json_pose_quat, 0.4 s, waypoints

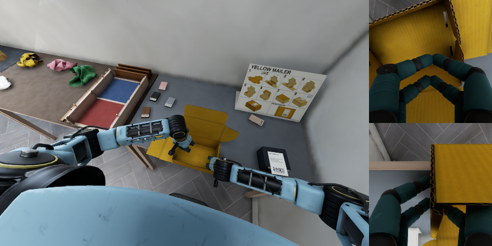R 366 -84 842, 41 -1 -91, -1 100 -2, 3, tips 18 -4 128, 19 15 128, -19 14 129, -19 -5 129. L 386 98 913, 13 -9 -99, 29 96 -5, 0, tips 19 8 127, 19 -4 125, -19 -5 127, -19 5 127. Base. Camera 120 20 1548, 52 15 -84, 28 -96 0
{"right": {"position": [0.366, -0.084, 0.842], "rotation": [0.207, -0.006, 0.978, -0.008], "gripper": 0.003, "thumb": [0.018, -0.004, 0.128], "index": [0.019, 0.015, 0.128], "middle": [-0.019, 0.014, 0.129], "ring": [-0.019, -0.005, 0.129]}, "left": {"position": [0.386, 0.098, 0.913], "rotation": [0.070, 0.145, 0.986, -0.036], "gripper": 0.000, "thumb": [0.019, 0.008, 0.127], "index": [0.019, -0.004, 0.125], "middle": [-0.019, -0.005, 0.127], "ring": [-0.019, 0.005, 0.127]}, "base": [0.000, 0.000, 0.000]}

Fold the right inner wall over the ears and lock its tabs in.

{"right": {"rotation": [0.207, -0.007, 0.978, -0.008], "gripper": 0.000, "thumb": [0.018, 0.016, 0.114], "index": [0.019, -0.012, 0.114], "middle": [-0.019, -0.018, 0.109], "ring": [-0.019, 0.029, 0.101]}, "left": {"position": [0.391, 0.022, 0.919], "rotation": [0.072, 0.420, 0.899, -0.100], "gripper": 0.012, "thumb": [0.019, 0.014, 0.131], "index": [0.019, -0.015, 0.132], "middle": [-0.019, -0.015, 0.131], "ring": [-0.019, 0.015, 0.131]}}
